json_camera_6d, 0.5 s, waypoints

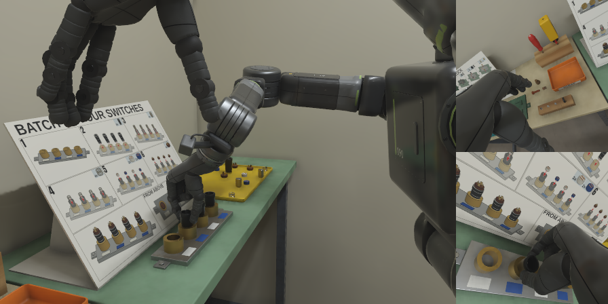R -85 127 745, 1 98 22, -82 -12 56, 10, tips 15 28 124, 16 63 126, 6 45 63, -10 42 56, -22 41 51. L -73 -37 313, 2 97 22, 99 1 -13, 96, tips 15 12 123, 21 -106 124, 4 -106 125, -13 -107 122, -28 -104 102. Base. Camera 343, -2 -98 -22
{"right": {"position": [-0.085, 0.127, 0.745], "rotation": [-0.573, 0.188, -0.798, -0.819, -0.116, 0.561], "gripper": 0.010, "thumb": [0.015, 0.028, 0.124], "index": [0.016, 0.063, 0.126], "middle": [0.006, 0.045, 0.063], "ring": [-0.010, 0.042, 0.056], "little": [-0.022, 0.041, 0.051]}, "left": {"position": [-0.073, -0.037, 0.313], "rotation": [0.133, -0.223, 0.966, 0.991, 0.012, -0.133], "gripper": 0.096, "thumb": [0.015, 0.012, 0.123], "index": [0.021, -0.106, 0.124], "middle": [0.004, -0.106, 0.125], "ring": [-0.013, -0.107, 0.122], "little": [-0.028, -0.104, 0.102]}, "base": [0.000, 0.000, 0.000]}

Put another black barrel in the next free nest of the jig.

{"right": {"position": [-0.085, 0.128, 0.745], "rotation": [-0.573, 0.184, -0.799, -0.820, -0.116, 0.561], "gripper": 0.016, "thumb": [0.015, 0.025, 0.124], "index": [0.016, 0.066, 0.126], "middle": [0.006, 0.045, 0.063], "ring": [-0.010, 0.043, 0.056], "little": [-0.022, 0.041, 0.051]}, "left": {"position": [-0.073, -0.037, 0.314], "rotation": [0.133, -0.221, 0.966, 0.991, 0.012, -0.134], "gripper": 0.096, "thumb": [0.015, 0.012, 0.123], "index": [0.021, -0.106, 0.124], "middle": [0.004, -0.106, 0.125], "ring": [-0.013, -0.107, 0.122], "little": [-0.028, -0.104, 0.102]}, "base": [0.000, 0.000, 0.000]}
